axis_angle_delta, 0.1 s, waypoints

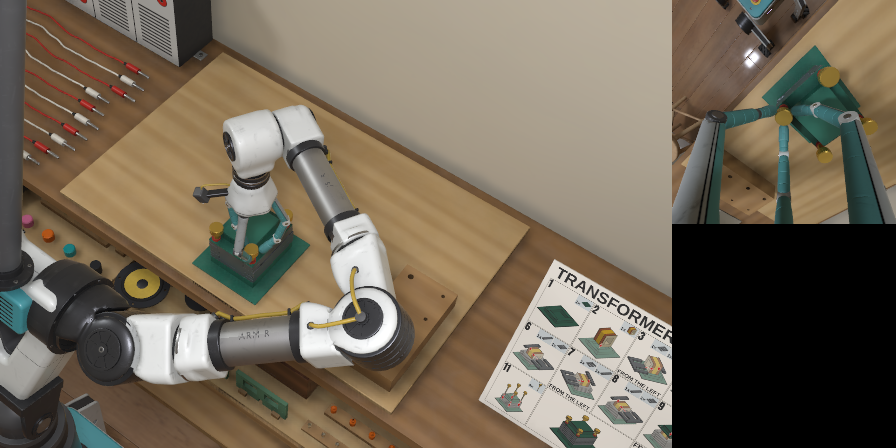R 424 -186 924, 0 0 -100, 95 31 0, 23, tips 0 -18 200, 16 9 200, -16 9 199. Base. Camera -334 -824 2343, 51 31 -80, 60 -80 6

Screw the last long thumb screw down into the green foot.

position: -0.1 0.0 0.1; rotation: 0.00 0.00 1.00 16.8; gripper: 0.5; thumb: 0.0 1.7 -0.7; index: -2.1 -1.3 -0.9; middle: 2.1 -1.2 -0.9
base: 0.0 0.0 0.0
